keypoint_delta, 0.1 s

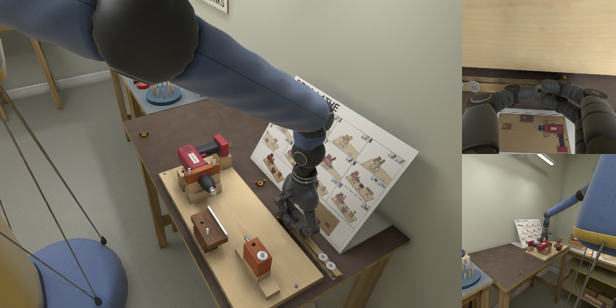R 183 733 593, 1 100 0, -48 1 88, 8, tips 0 -18 158, 15 13 159, -15 13 159. Base. Camera 749, 0 63 78, 100 0 0

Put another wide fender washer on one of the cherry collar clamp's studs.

R498477502497500504501500496t500502499i500498499m500498499
